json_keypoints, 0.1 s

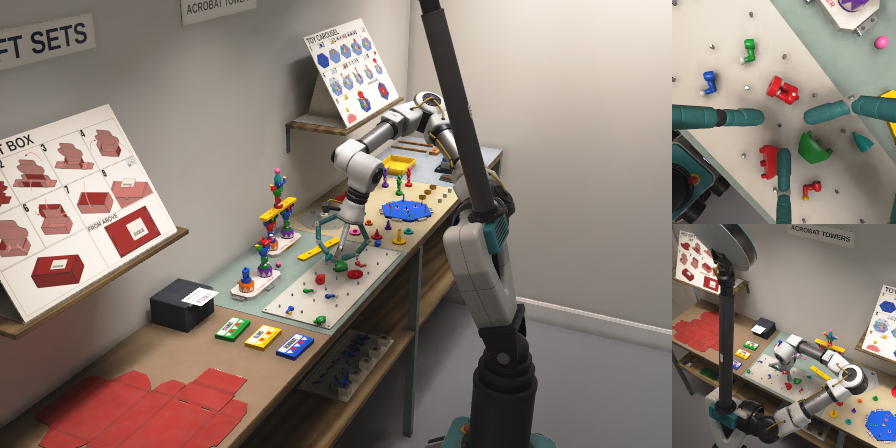R 510 -52 46, 28 15 -95, 31 -95 -6, 43, tips 0 -28 167, 24 14 167, -24 14 167. Camera -229 1682 1002, 35 -84 -40, -92 -39 0
{"arm": {"points": [476.7, -70.4, 160.1, 500.4, -22.3, 48.2, 520.1, -82.0, 44.4], "thumb": [0.0, -27.8, 167.0], "index": [24.3, 13.9, 167.4], "middle": [-24.2, 13.8, 167.5]}}

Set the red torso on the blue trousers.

{"arm": {"points": [474.3, -89.3, 156.1, 476.2, -40.2, 42.2, 507.8, -94.2, 36.8], "thumb": [0.0, -27.9, 167.0], "index": [24.4, 13.9, 167.3], "middle": [-24.3, 13.8, 167.4]}}
